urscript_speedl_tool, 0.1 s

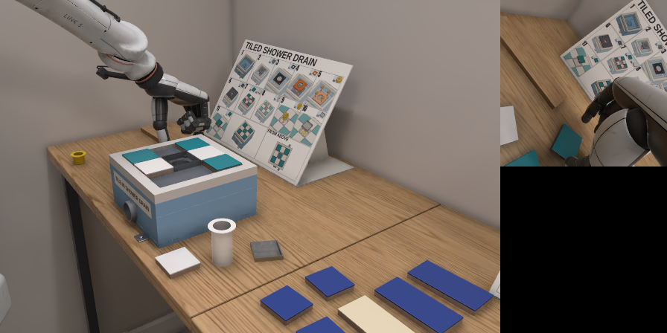R -156 430 1076, 14 98 -10, 62 -1 79, 43, tips 22 22 176, 22 111 178, 9 61 105, -14 57 94, -30 56 84. Base. Camera 492, 0 41 91, 100 -1 0

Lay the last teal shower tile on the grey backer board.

speedl(in_tool([0.003, 0.000, 0.029, 0.00, 0.00, 0.00]), a=5)
rq_move(174)
set_thumb([0.000, 0.000, 0.000])
set_index([0.000, 0.000, 0.000])
set_middle([0.000, 0.000, 0.000])
set_ring([0.000, 0.000, 0.000])
set_little([0.000, 0.000, 0.000])
set_base([0.000, 0.000, 0.00])
